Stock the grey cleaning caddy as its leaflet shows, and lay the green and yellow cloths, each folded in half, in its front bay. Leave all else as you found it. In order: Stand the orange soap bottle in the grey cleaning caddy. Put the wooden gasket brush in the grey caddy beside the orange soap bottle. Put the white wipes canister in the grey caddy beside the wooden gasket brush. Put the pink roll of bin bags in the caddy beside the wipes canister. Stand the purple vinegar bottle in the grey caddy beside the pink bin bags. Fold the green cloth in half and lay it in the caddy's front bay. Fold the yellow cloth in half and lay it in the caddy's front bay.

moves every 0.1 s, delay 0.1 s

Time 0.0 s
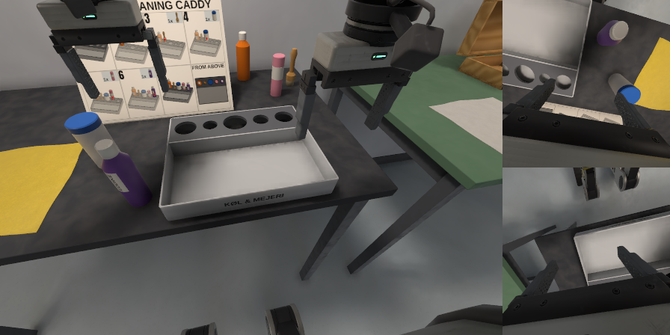C547 R534552319500600500402500482110e602508298 L446547342500600500402500482110e406503283

hold
R500498500 L500498500
R500494500e500494500 L500494500e500494500
R500487500e500486500 L500487500e500486500
R500481500e500480500 L500481500e500480500
R500477500e500478500 L500477500e500478500
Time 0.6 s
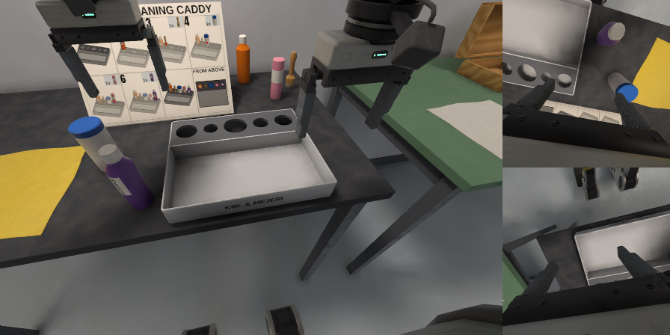C547 R534552319500600500402500482110e602509298 L446547342500600500402500482110e406504283

R500472500e499476500 L500472500e501476500
R500474500e499477500 L500474500e501477500
R500478500e500479500 L500478500e500479500
R500480500e500480500 L500480500e500479500
R500480500e500479500 L500480500e500479500
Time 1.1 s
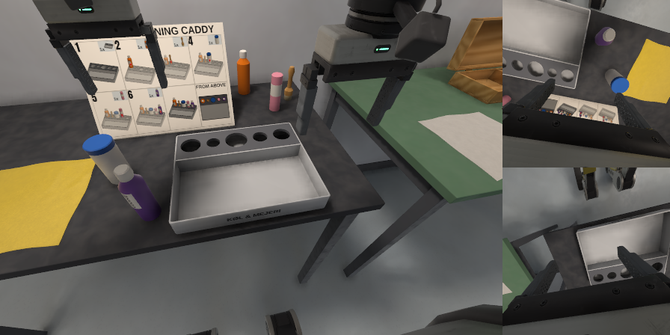C547 R534550319500600500402500482110e602508298 L446545342500600500402500482110e406503283

R500480500e500479500 L500479500e500479500
R500479500e500479500 L500480500e500479500
R500480500e500480500 L500480500e500480500
R500481500e500480500 L500481500e500481500
R500481500e500480500 L500481500e500481500
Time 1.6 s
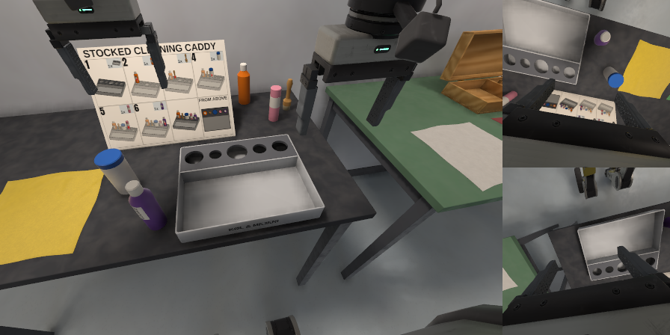C547 R534550319500600500402500482110e602508297 L446545342500600500402500482110e406503283

R500480500e500480500 L500480500e500480500
R500480500e500480500 L500480500e500480500
R500482500e500481500 L500482500e500481500
R500487500e501483501 L500487500e499483500
R500493500e501490501 L500493500e498489500
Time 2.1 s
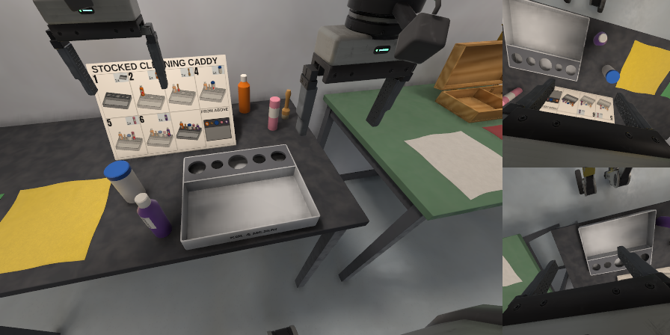C547 R534551319500600500402500482110e602508297 L446546342500600500402500482110e406503283

hold
hold
hold
hold
hold
B502500504
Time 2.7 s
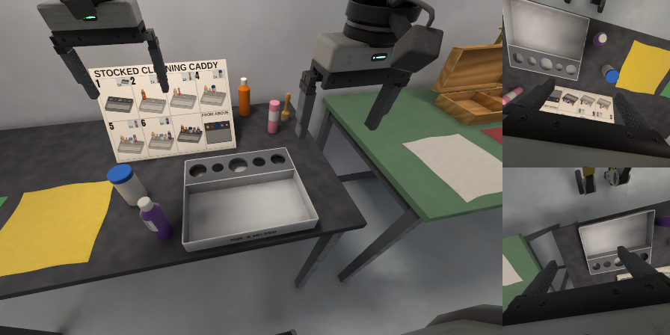C547 R534552319500600500402500482110e602508298 L446547342500600500402500482110e406503283

B506500515
B512500529
R498500501 B518501543
L498501501 B523501555
L498500500 B527502564
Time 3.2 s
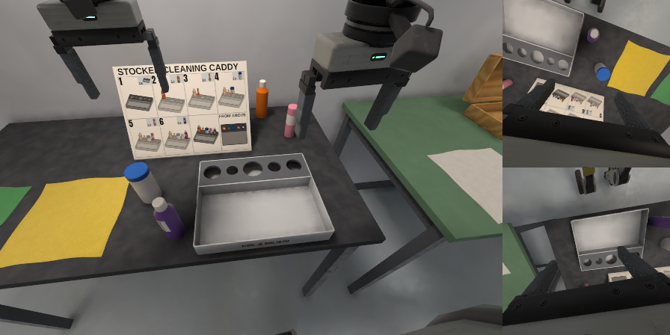C547 R534552319500600500402500482110e604508294 L446547342500600500402500482110e407503284

B529502570
L499500500 B530502573
B529502572
R500500500 B528502568
B525501562
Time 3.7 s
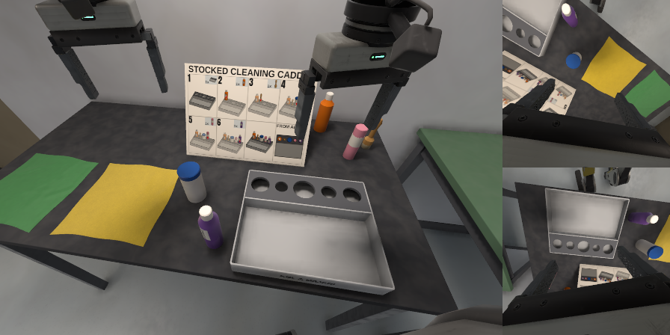C547 R534552319500600500402500482110e604508294 L445547342500600500402500482110e407503283

B522501553
B517501541
L501499499 B511501527
B505500513
R502499499 L503499500
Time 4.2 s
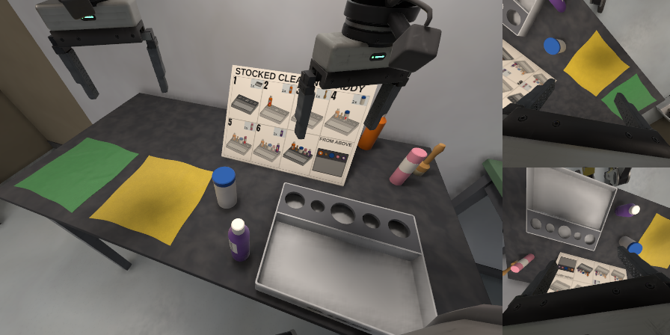C547 R534552319500600500402500482110e603508297 L446547342500600500402500482110e406503282

R502500499
hold
hold
R512504507503502500475 L492505491500499500460
R527509514507504501500 L485509481500497500460
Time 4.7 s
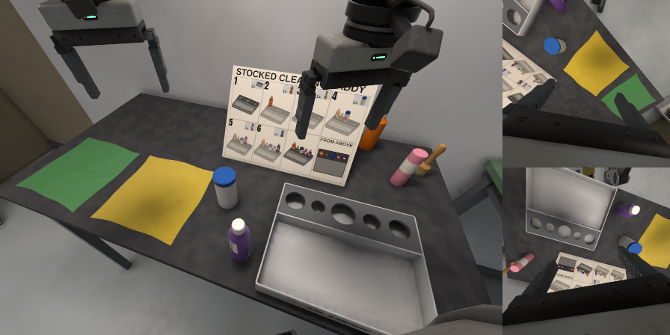C547 R535552320500600501402500482109e602508298 L446547341500600500402500482110e406503283

R539513519509505502500 L479512473500491500460
R546514523511506502500 L476514469500486500465
R549515525512507501500 L475515468500483500500
R548516526512508501500 L475515468500482500500
R548516528512507500500 L474515468499482500500
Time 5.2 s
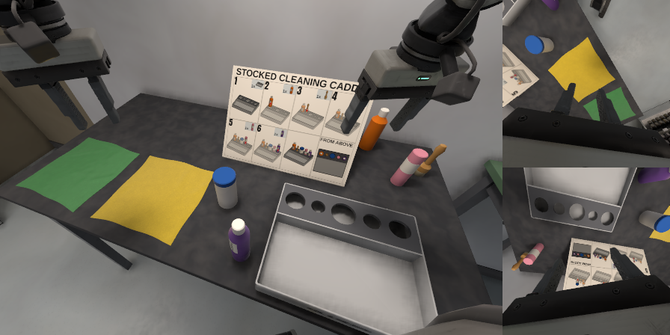C547 R557560331498598519400500493085e617520284 L434555326500600501408500460040e391506271

R547515529513507500500 L474515468499483500500
R546515532513507500500 L474515468500483500500e478509465
R545515534513507499500 L475515468500483500500
R543516536513508499500 L475515468499483500500
R540515539513508499500 L474516468499482500500
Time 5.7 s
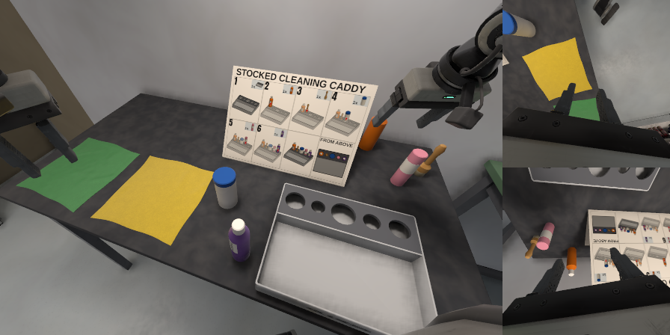C547 R583568348502591541400500506085e624529270 L420563309500600501426500433040e378512253

R538515543512507498500 L474515468500482500500
R535515545511506498500 L474515468500483500500
R531515546507504499500 L475515468499483500500
R527515547 L475516468499483500500
R523515549501500500500 L475516468499484500500
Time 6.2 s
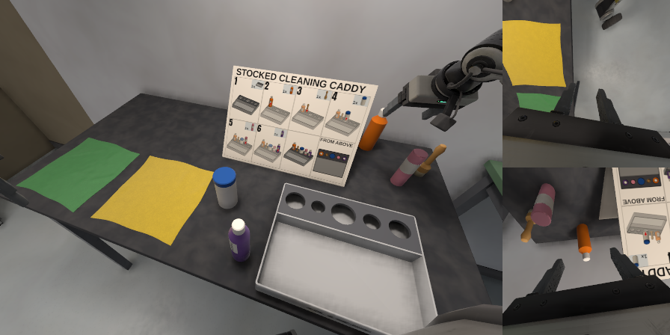C547 R602577371510583555401500517085e624531272 L406572292500600500452500412040e370523231

R519515551 L476515469499486500500
R515514552e473492543 L480512475500492500500
R512513551e468494545 L484509481e504516475
R508508543 L491505490e503510488
R503507531
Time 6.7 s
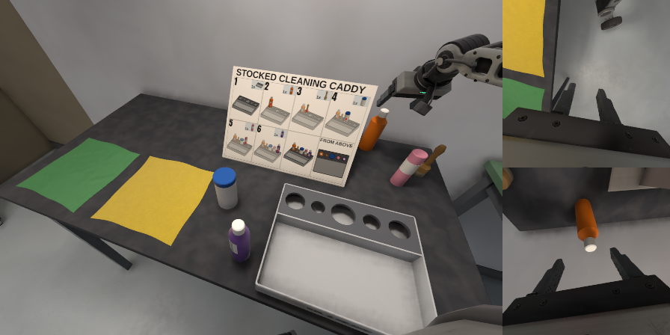C547 R612585397509583555401500516085e612528293 L395578278501600500467501406040e371534211

R500502518
R499500507
hold
hold
R496515501 L500500500
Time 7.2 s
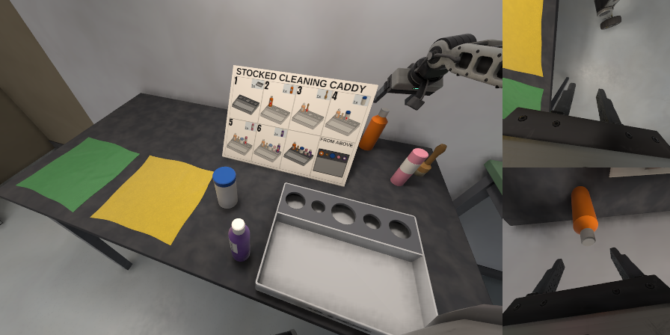C547 R613586403509583555401500516085e605530301 L394578278500600500467500406040e371535211

R493531501
R493539500
R496539500501500500500
R497534500
R498526500
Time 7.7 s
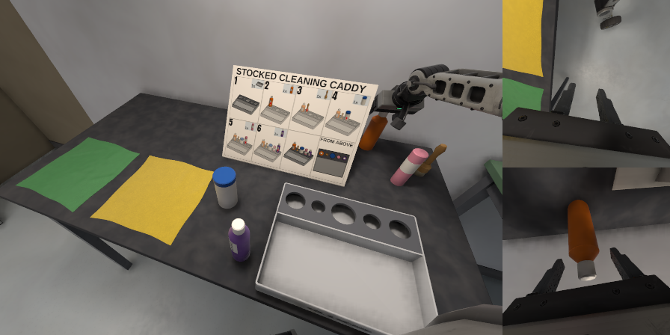C547 R610603403509582556401500516085e602536303 L394578278500600500467500406040e371535211

R499514500
hold
hold
R500500500
R500500500500500500460
R500500500500500500460
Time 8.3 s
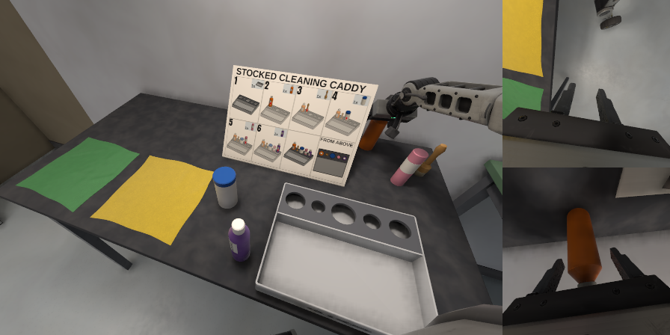C547 R610608403509582556401500516085e601540304 L394578278500600500467500406040e371535211

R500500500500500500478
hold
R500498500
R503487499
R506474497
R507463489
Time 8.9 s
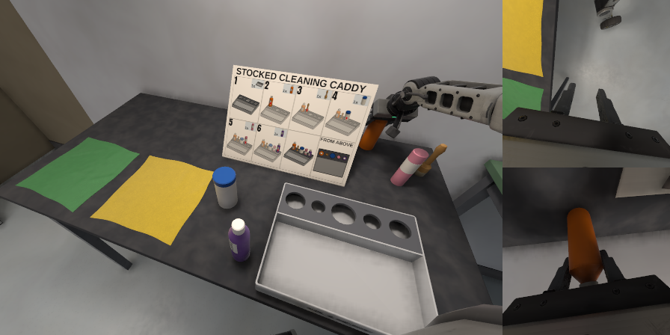C547 R610606403509582556401500516049e601539303 L394578278500600500467500406040e371535210

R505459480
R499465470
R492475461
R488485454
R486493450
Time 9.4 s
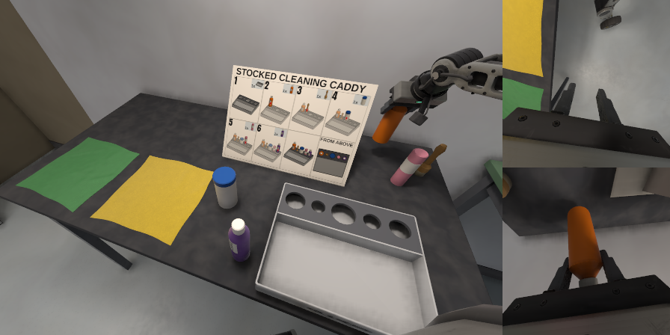C547 R611588390510582557401500516048e615530289 L394578278500600500467500406040e371535211

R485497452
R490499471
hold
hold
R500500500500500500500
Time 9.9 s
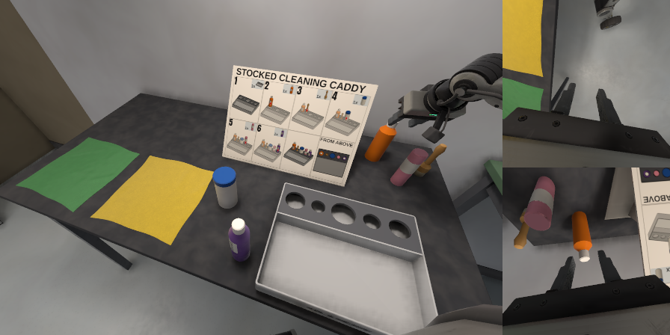C547 R605586372510582557401500516043e623531274 L394578278500600500467500406040e371535211

R500499499500500500540
R502504506497501500540
R506511517493504501538
R509519523490506502500
R509525524488506503500
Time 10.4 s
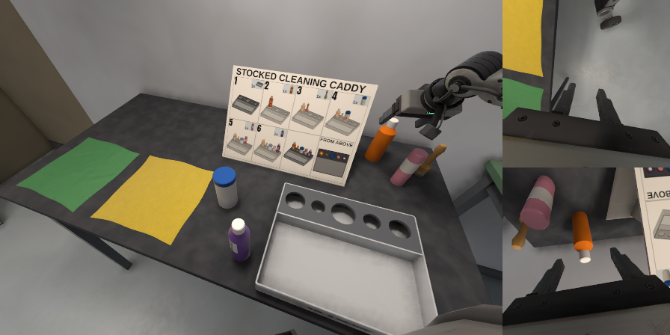C547 R606588376510585552402500519085e621530279 L394578278500600500467500406040e371535211

R508530520489506502500
R506534516491505502500
R504533511495503501500
R502528506
R501517503500500500500
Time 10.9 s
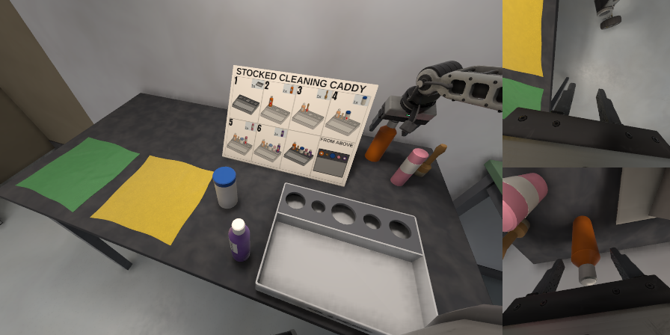C547 R610604385510593536404500528085e609534296 L394578278500600500467500406040e371535210

R501507501
hold
hold
R500499500500500500460
R500499500500500500460
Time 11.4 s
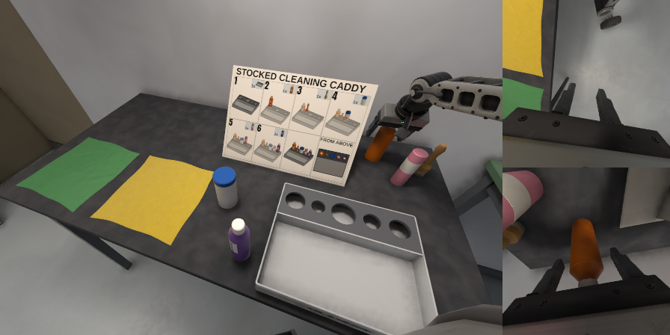C547 R610609386510593536404500528085e607536298 L394578278500600500467500406040e371535211

R500500500500500500465
hold
hold
R500491500
R499477500500500500504
R496463496
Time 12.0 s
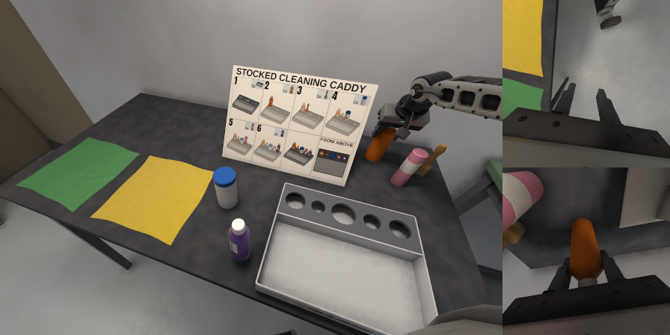C547 R610608386511593535404500528050e608535298 L394578278500600500467500406040e371535210

R493455487
R489460475
R486471463
R483482455
R482489450
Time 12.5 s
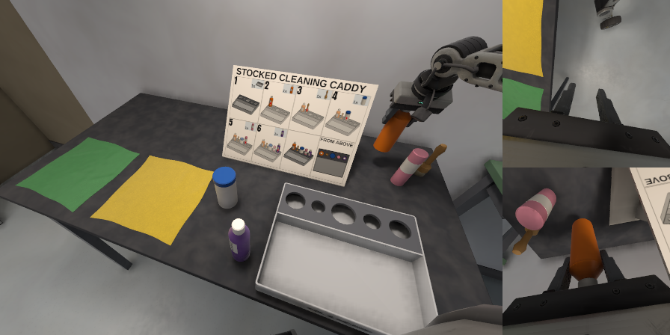C547 R606589376511593536404500528050e616529287 L394578278500600500467500406040e371535211

R480493448
R477494449
R472494452
R466495456499501500500
R460496462
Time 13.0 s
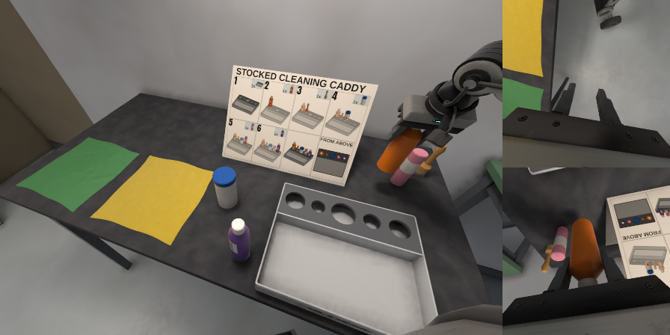C547 R594584350511593536404500528050e625532268 L394578278500600500467500406040e371535211

R455497469500501500500
R450498477500501501500
R446500484499502501500e486487535
R445500491e477482547
R445500495500501500500
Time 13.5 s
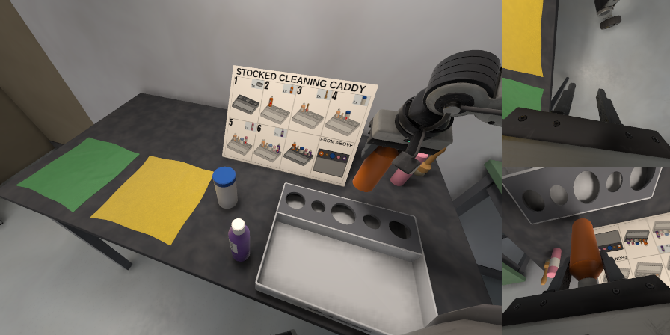C547 R569583335511593535405500531050e622530275 L394578278500600500467500406040e371535211

R444501497500501500500
R444501498500501500500
R449506499500501500500
R456514499500501501500e461497534
R469520499
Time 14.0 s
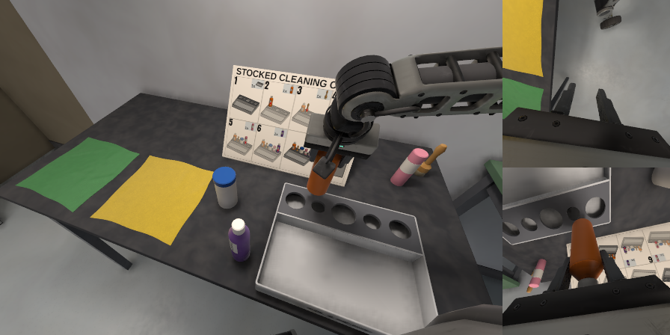C547 R540584333513593535406501533050e603523301 L394578278500600500467500406040e372535211

R484523499
R494518499
R499508500
hold
hold
